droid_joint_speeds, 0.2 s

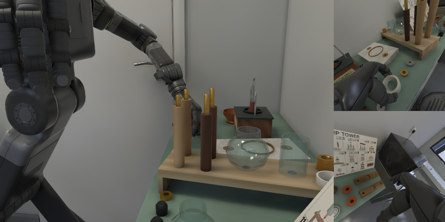R joints 116 102 -96 132 -120 105 -100, 287 -500 349, 0 0 -100, 50 -87 0, 96, tips 15 -12 123, 21 106 124, 4 106 125, -13 107 122, -28 104 102. L joints 48 62 -89 115 42 -27 51, 351 153 55, -15 -32 -94, -90 43 0, 49, tips 15 -15 124, 24 -79 125, 6 -79 125, -10 -43 56, -22 -42 51. Torso joints 373. Base. Camera 440 -759 377, -15 95 -26, 99 15 -3

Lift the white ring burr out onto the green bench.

[0.00, 0.00, 0.00, 0.00, 0.00, 0.00, 0.00, 0.00, 0.000, 0.000, 0.000, 0.000, 0.000, 0.000, 0.000, 0.000, 0.000, 0.000, 0.000, 0.000, 0.000, 0.000, 0.000, -0.24, -0.11, 0.05, -0.17, -0.27, 0.10, 0.13, 0.65, 0.000, 0.000, 0.000, 0.000, 0.000, 0.000, 0.000, 0.000, 0.000, 0.000, 0.000, 0.000, 0.000, 0.000, 0.000, 0.000, 0.000, 0.000, 0.00]
